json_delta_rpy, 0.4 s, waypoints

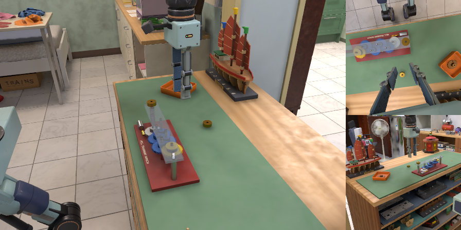R 574 -15 138, 0 0 -100, -11 99 0, 42. Base. Camera 378 -682 465, 21 83 -51, 97 -26 -2

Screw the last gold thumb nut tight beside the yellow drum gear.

{"arm": {"position": {"x": 22.9, "y": -5.7, "z": -0.5}, "rotation": {"roll": 0.1, "pitch": 0.0, "yaw": 50.4}}, "base": {"forward": -0.2, "left": 0.0, "turn_left": 0.0}}
